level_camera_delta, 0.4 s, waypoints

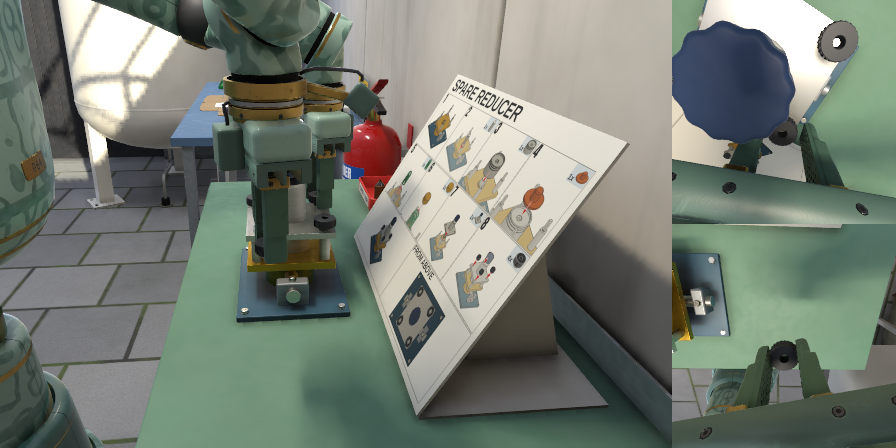R -58 212 466, 0 100 0, 36 0 -93, 25. L -20 253 720, 0 100 0, -38 0 92, 35. Base. Camera 1225, 1 38 92, 100 -2 0

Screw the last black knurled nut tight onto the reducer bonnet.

R500500500500500500475 L500499501500390500500 B500500500
